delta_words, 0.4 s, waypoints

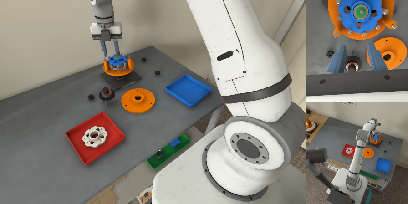R -176 370 649, 0 100 0, 100 0 7, 38. Base. Camera 541, 0 72 70, 100 0 0

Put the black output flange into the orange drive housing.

R left 16 down 32 near 108 cw 14 B500500500
